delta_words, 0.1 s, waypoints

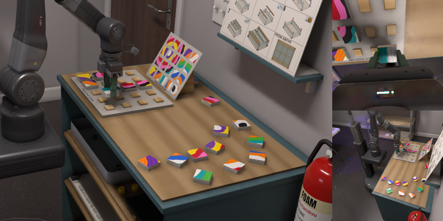R -139 821 1762, 1 100 -1, 45 -1 -89, 49. Base. Camera 905, 3 45 89, 100 -7 0

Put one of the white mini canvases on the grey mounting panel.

R left 28 down 4 away 47 tipaway 1 cw 1 close 9 B501500500
